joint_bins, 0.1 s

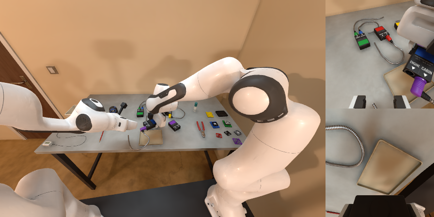R joints -7 6 43 129 15 44 -90, 484 -25 975, -10 24 -97, -91 -41 -1, 60. L joints 54 -22 -37 149 -132 0 -64, 452 144 1043, 66 -39 -64, -50 -87 1, 38. Camera -78 -12 1528, 79 -11 -61, -13 -99 0

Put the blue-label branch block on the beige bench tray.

129 122 128 136 135 120 142 159 128 126 119 126 122 123 127 120
